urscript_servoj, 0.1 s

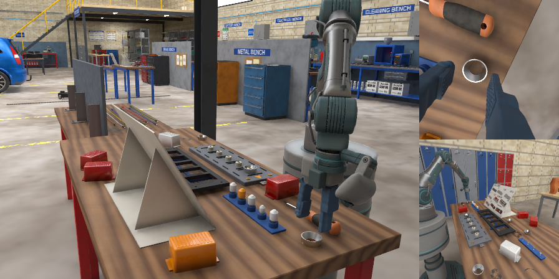R joints -42 41 89 -1 50 42, 490 406 920, 1 0 -100, 0 100 0, 53. Torso joints 173. Base. Camera 1073 883 1301, -50 -83 -25, -86 51 1
servoj([-0.7270, 0.7130, 1.5531, -0.0109, 0.8660, 0.7349])
rq_move(105)
set_torso([0.173])
set_base([0.000, 0.000, 0.0000])

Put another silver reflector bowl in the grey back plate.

servoj([-0.7260, 0.7187, 1.5555, -0.0110, 0.8584, 0.7339])
set_base([0.000, 0.000, -0.0001])
